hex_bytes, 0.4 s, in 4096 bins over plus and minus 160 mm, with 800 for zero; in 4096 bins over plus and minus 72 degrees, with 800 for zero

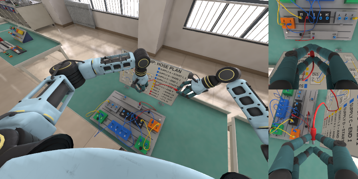R 283 454 311, -49 85 19, 36 0 93, 5, tips 19 -10 130, 19 11 130, -19 5 130, -19 -5 130. L 35 461 345, 2 100 0, -86 1 51, 0, tips 18 2 130, 19 -6 133, -19 -8 132, -19 7 133. Base. Camera 768, 0 81 59, 100 0 0

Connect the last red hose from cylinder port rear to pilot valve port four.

B1F8A2B9874E9988C1FFF800800800800800800800800800800800800855CD397786C700B9FFFF800800800800800800800800800800800800800800800
